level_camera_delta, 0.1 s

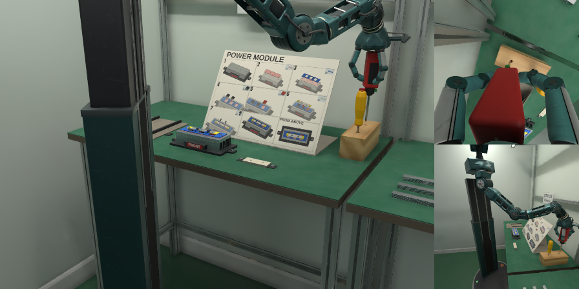R 463 285 1352, 4 100 7, -65 8 -75, 38, tips 0 -31 152, 25 14 150, -18 11 147. Base. Camera 1303, 0 34 94, 100 1 0

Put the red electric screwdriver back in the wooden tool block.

R496502494500501498486t500530486i467480479m528482478 B500500500
